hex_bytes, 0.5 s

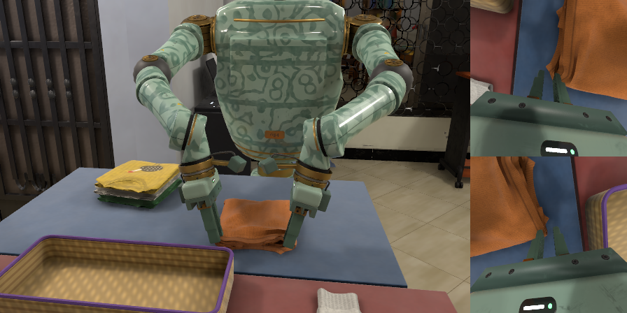R -39 403 709, 24 96 -15, -15 -11 -98, 19. L 106 405 693, -27 96 -7, 15 11 98, 19. Base. Camera 437, 0 32 95, 100 0 0

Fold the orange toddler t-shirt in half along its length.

81B8126897927FB7E1D2B8137F768C86D803820D46800800800
